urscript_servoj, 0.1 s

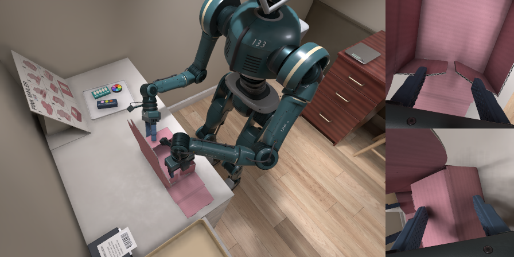R joints 10 2 -5 96 38 -77 16, 495 -91 79, 39 60 -70, -3 -75 -66, 67. L joints 42 18 -49 83 42 -100 -49, 488 119 83, 1 0 -100, -100 3 -1, 67. Torso joints 469. Base. Camera 737 460 977, -39 -44 -81, -79 61 5
servoj([0.1759, 0.0387, -0.0798, 1.6752, 0.6668, -1.3439, 0.2856]) # right
rq_move(100) # right
servoj([0.7341, 0.3220, -0.8539, 1.4521, 0.7270, -1.7411, -0.8468]) # left
rq_move(100) # left
set_torso([0.469])
set_base([0.000, 0.000, 0.0000])

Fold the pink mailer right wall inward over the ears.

servoj([0.2156, 0.0202, -0.2346, 1.7072, 0.3742, -1.3881, 0.4079]) # right
servoj([0.7238, 0.3196, -0.8611, 1.4242, 0.7251, -1.7235, -0.8574]) # left
rq_move(97) # left
set_torso([0.468])
set_base([0.000, 0.000, -0.0004])
